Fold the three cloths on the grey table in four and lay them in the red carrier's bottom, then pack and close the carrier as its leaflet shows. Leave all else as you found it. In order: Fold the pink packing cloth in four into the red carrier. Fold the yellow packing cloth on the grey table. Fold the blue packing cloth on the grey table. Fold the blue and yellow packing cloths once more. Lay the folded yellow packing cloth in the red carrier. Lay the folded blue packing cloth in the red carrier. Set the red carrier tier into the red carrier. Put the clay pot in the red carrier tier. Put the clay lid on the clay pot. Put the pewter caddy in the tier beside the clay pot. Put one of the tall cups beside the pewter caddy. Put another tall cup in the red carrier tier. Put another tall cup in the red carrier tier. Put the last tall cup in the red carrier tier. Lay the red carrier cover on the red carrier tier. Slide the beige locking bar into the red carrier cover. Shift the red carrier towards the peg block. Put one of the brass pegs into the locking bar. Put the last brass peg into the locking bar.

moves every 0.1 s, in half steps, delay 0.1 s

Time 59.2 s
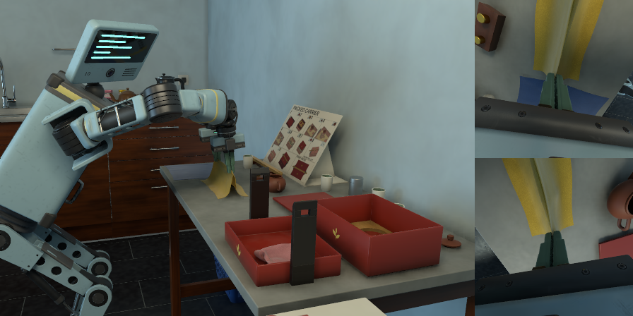C513 R496598631511599502595488529002e449532564 L483598675511599504405512472002e422551727

R518464505504500491500 L518464505502500492500
R517464504505500492500 L515466505502500492500
R514472503503500493500 L512472504503500493500
R509480504 L511480502
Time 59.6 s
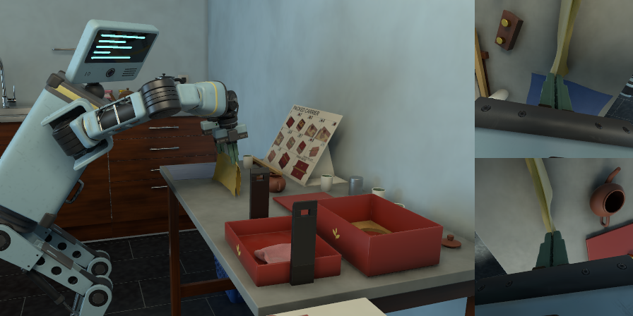C513 R500590632517598505594482528002e448529565 L487590676517598505406518472002e422547726

R506490501 L506490501501500497500
Re502504499
R500500500
L500500500
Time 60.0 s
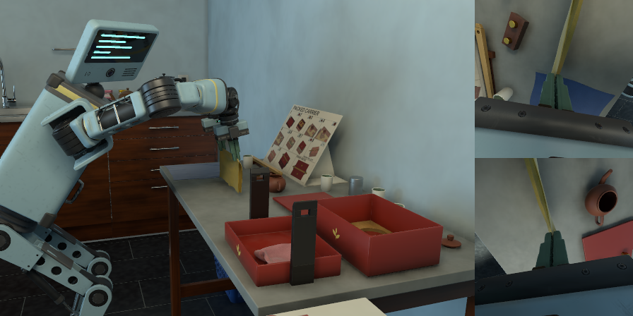C513 R500588633518598505594481529002e448528565 L488588676519598506406520472002e421546725

hold
hold
R499500503
R499500506
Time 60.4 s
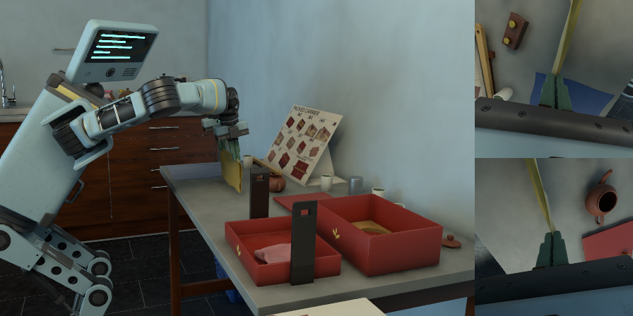C513 R500588633518598505594481528002e448529565 L488588676519598506406519472002e421546725

R498500508
R498500508
R499500506
R499500503
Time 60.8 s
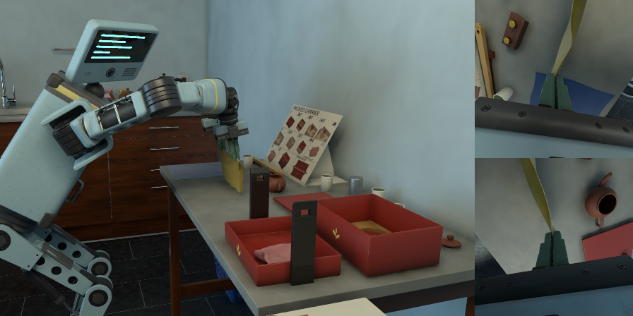C513 R500588634518598505594481528002e448528566 L488588676519598506406519472002e421546725

hold
hold
hold
hold
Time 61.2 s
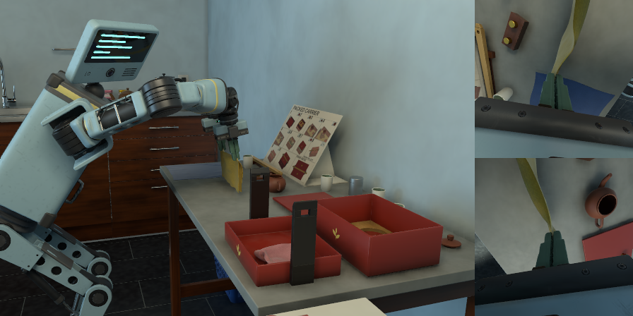C513 R500588635518598505594481528002e448528566 L488588676519598506406519472002e421546725

hold
hold
hold
R494504499501500497500 L496504498502500499500
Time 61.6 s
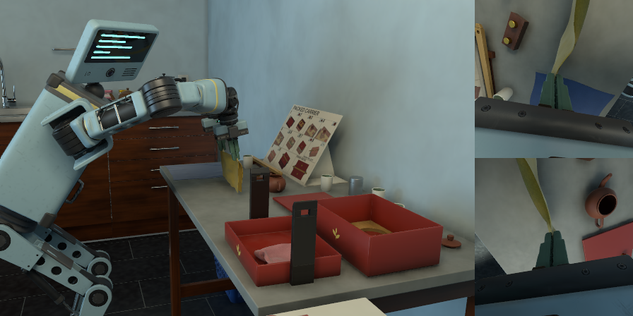C513 R500588635518598505594481528002e448528566 L488588676519598506406519472002e421546725

R489510498501500494500 L491510496502500496500
R485514495503500493500 L483516496501500494500
R480518494503500493500 L481518496502500492500e494498525
R477522493502500492500 L478522495502500492500
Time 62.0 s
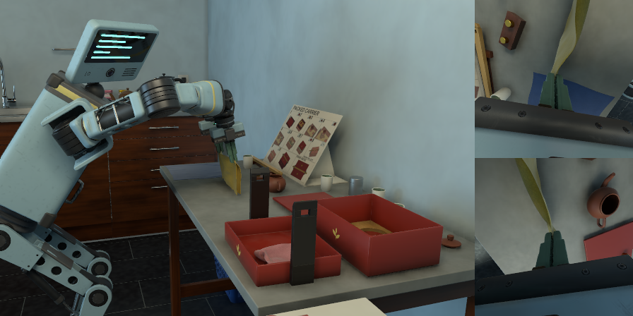C513 R498591634522597506593477528002e447528564 L485591675522597507407523472002e421547727

R477522493502500492500 L477522493502500492500
R480522494502500492500 L480522494502500492500
R482520495502500492500 L482520495504500491500
R481520496504500491500 L481520493505500492500
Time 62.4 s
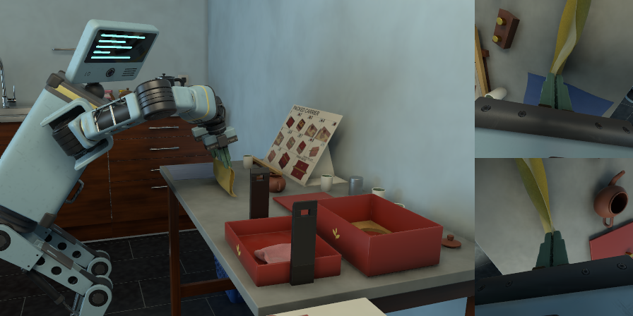C513 R493595632528596507592471528002e446529559 L481595674528596508408529473002e420547732

R480520494504500491500 L480520494502500492500
R480520494504500491500 L480520494502500492500
R480520494502500492500 L481520496504500491500
R480520494502500492500 L480520494504500491500
